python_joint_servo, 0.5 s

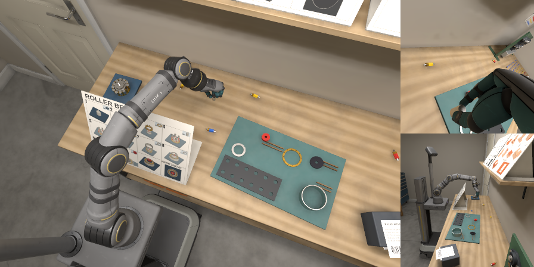R joints -7 37 -27 59 -16 66 60, 593 -166 1087, 0 0 -100, 36 -93 0, 3, tips 13 27 104, 13 49 105, 6 37 54. Torso joints 544. Base. Camera 168 -317 1871, 32 17 -93, 35 -93 -5
arm.servo_j([-0.120, 0.642, -0.476, 1.033, -0.272, 1.157, 1.053])
arm.gripper.move(0.003)
arm.move_thumb(0.013, 0.027, 0.104)
arm.move_index(0.013, 0.049, 0.105)
arm.move_middle(0.006, 0.037, 0.054)
torso.move(0.544)
base.move(0.000, 0.000, 0.000)

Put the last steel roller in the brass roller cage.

arm.servo_j([-0.120, 0.641, -0.477, 1.034, -0.272, 1.156, 1.053])
arm.gripper.move(0.000)
arm.move_thumb(0.015, 0.034, 0.102)
arm.move_index(0.014, 0.043, 0.103)
base.move(-0.001, 0.158, -0.003)
